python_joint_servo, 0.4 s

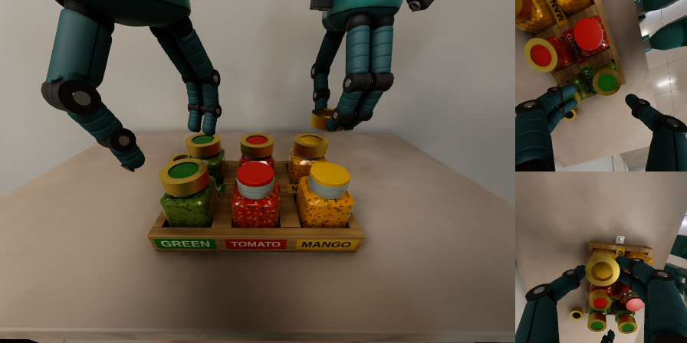R joints 99 52 -80 104 98 -84 -115, 433 -99 129, 0 0 -100, -99 -14 0, 40, tips 0 -28 145, 12 28 146, -12 29 146. L joints 98 53 -77 119 -83 84 -119, 363 88 126, 0 0 -100, -90 43 0, 70, tips 0 44 145, 12 -43 147, -12 -43 147. Torso joints 483. Base. Head 0 35. Camera 196 0 195, 82 0 -57, 0 -100 0
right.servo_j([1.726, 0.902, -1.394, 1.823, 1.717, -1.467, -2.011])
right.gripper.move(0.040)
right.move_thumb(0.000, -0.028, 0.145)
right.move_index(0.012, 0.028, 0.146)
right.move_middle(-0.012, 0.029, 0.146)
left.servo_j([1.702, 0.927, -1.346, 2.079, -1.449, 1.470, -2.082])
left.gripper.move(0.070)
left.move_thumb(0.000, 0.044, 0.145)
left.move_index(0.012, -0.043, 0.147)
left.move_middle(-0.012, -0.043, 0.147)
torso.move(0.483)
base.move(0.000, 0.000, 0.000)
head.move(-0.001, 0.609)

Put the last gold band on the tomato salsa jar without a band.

right.servo_j([1.718, 0.890, -1.351, 2.085, 1.695, -1.470, -2.492])
right.gripper.move(0.025)
right.move_thumb(0.000, 0.004, 0.132)
right.move_index(0.012, 0.001, 0.136)
right.move_middle(-0.012, 0.001, 0.136)
left.servo_j([1.713, 0.952, -1.381, 1.892, -1.417, 1.475, -1.570])
left.gripper.move(0.071)
left.move_thumb(0.000, 0.045, 0.145)
left.move_middle(-0.012, -0.044, 0.147)
